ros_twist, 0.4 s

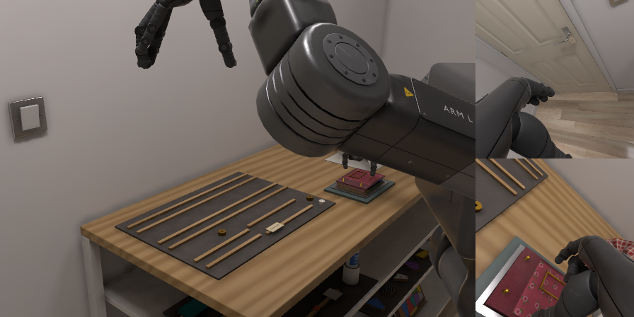R 81 -697 71, 1 -2 -100, 85 -53 1, 52, tips 16 0 125, 15 91 125, 6 43 74, -10 40 66, -21 39 60. L 465 82 531, 0 0 -100, -100 0 0, 96, tips 15 12 123, 21 -106 124, 4 -106 125, -13 -107 122, -28 -104 102. Base. Camera 331 787 646, 8 -93 -35, -100 -9 0

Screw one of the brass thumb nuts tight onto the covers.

right_twist: {linear: {x: 0.174, y: 0.108, z: 0.000}, angular: {x: 0.02, y: 0.01, z: 0.51}}
right_gripper: {position: 0.027}
right_thumb: {thumb_x: 0.001, thumb_y: 0.031, thumb_z: -0.042}
right_index: {index_x: 0.003, index_y: -0.036, index_z: -0.035}
right_middle: {middle_x: 0.000, middle_y: 0.000, middle_z: 0.000}
right_ring: {ring_x: 0.000, ring_y: 0.000, ring_z: 0.000}
right_little: {little_x: 0.000, little_y: 0.000, little_z: 0.000}
left_twist: {linear: {x: 0.000, y: 0.000, z: 0.000}, angular: {x: 0.00, y: 0.00, z: 0.00}}
left_gripper: {position: 0.096}
left_thumb: {thumb_x: 0.000, thumb_y: 0.000, thumb_z: 0.000}
left_index: {index_x: 0.000, index_y: 0.000, index_z: 0.000}
left_middle: {middle_x: 0.000, middle_y: 0.000, middle_z: 0.000}
left_ring: {ring_x: 0.000, ring_y: 0.000, ring_z: 0.000}
left_little: {little_x: 0.000, little_y: 0.000, little_z: 0.000}
cmd_vel: {linear: {x: 0.000, y: 0.000}, angular: {z: 0.000}}
